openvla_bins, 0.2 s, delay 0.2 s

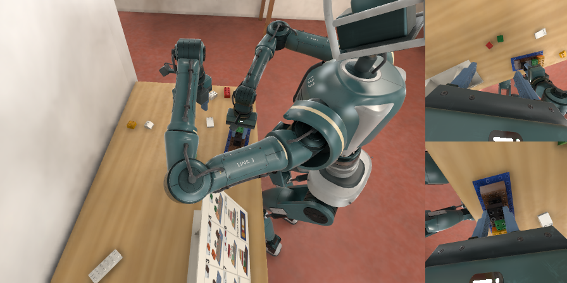R 108 -29 949, -2 60 80, -97 -19 13, 30. L -56 -83 708, -2 60 80, 65 -60 47, 82. Base. Camera 815, 2 -61 -79

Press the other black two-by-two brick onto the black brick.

128 128 128 128 128 128 3 128 128 128 128 128 128 191 128 128 128
